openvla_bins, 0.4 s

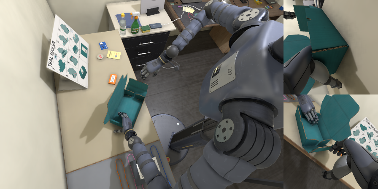R 48 -118 951, -25 47 85, -86 29 -42, 64, tips 15 8 124, 21 87 125, 4 87 125, -13 87 121, -27 89 109. L -148 186 904, -79 7 61, -30 83 -48, 93, tips 15 7 124, 21 -101 125, 4 -101 125, -13 -102 122, -27 -101 104. Base. Camera 1747, 12 -43 -90

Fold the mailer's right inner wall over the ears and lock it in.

110 144 158 116 67 122 176 128 128 128 128 128 128 128 128 128 128 128 128 128 128 128 128 128 128 128 128 128 237 128 128 128 128 128 128 128 128 128 128 128 128 128 128 128 128 128 128
